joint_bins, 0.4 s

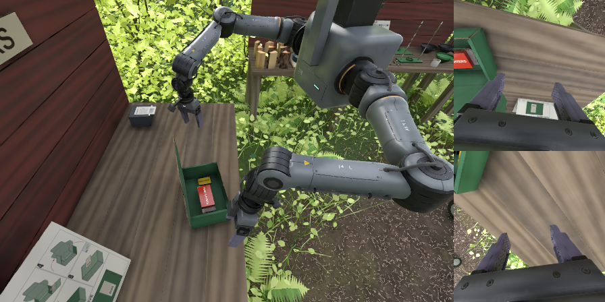R joints 100 15 -119 71 -71 25 -81, 557 -126 182, -13 4 -99, 72 -68 -13, 71. L joints 84 74 -89 104 -69 -14 106, 512 442 205, 34 4 -94, 18 98 11, 83. Torso joints 447. Base. Camera 612 731 855, -18 -68 -72, -97 23 2

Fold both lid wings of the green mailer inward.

118 100 114 63 120 186 179 174 135 115 129 96 125 158 61 209 129 128 128 128
